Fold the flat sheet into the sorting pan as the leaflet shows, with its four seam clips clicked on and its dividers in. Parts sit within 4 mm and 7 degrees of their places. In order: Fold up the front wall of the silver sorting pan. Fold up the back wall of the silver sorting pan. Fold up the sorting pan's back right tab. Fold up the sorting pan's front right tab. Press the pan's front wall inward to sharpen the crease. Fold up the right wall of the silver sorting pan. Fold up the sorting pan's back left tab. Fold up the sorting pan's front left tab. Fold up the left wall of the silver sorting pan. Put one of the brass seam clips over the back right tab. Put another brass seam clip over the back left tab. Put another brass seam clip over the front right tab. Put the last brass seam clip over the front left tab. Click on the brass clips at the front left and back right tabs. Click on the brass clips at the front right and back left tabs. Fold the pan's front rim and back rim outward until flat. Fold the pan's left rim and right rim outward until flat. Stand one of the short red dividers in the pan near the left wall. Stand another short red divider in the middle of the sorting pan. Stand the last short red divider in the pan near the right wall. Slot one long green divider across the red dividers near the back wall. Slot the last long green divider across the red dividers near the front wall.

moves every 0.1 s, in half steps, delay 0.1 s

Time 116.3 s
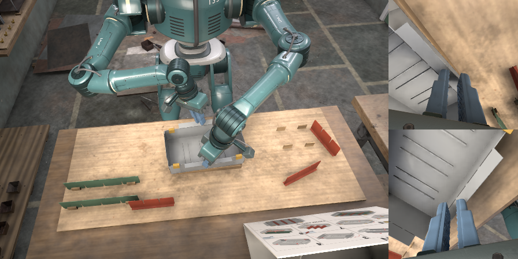C552 R502680397526596492425525561010e413642409 L507682358478598503439489421012e569620413

R488552501492504536500 L506538508515502471500
R486554497495502530500 L506540510513500477500
R486554493497502520500 L506544510511500484500
R486550491 L508546510
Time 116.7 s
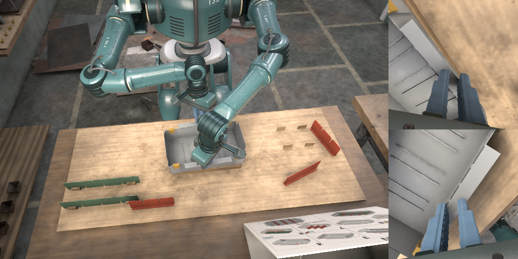C552 R502685399505599486421512560013e425639404 L507683359497599510439507421012e553620412

R486540491
L508546508
hold
hold
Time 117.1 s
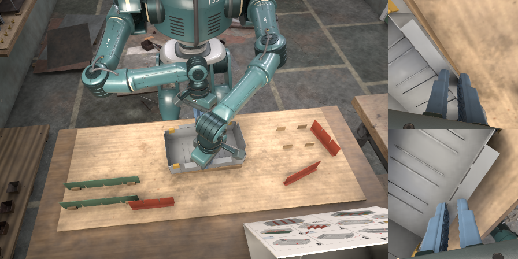C552 R502685399505599485421513560013e425639404 L507683359497599511439507421012e553620412

hold
hold
hold
hold
